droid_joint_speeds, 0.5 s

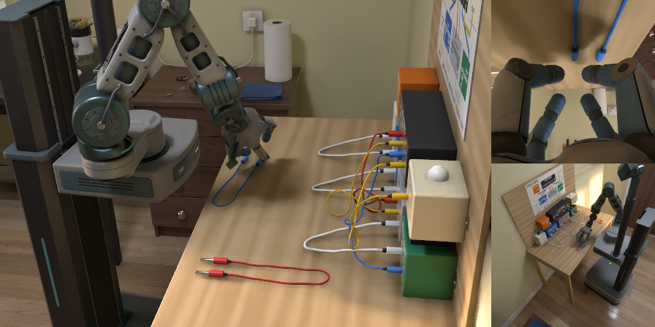R joints 84 -110 26 138 -38 -10 -101, 309 172 851, 8 71 -70, -66 57 50, 37, tips 0 -28 158, 28 0 157, 0 28 157, -28 0 157. Torso joints 555. Base. Camera 676 -1212 1551, -24 85 -47, 97 25 -5

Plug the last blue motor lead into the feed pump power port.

[-0.02, -0.02, 0.07, -0.02, 0.00, -0.07, -0.01, 0.86, 0.000, 0.018, -0.007, -0.023, 0.000, -0.010, 0.000, -0.025, -0.010, 0.023, 0.000, -0.010, 0.000, 0.000, 0.000, 0.000]
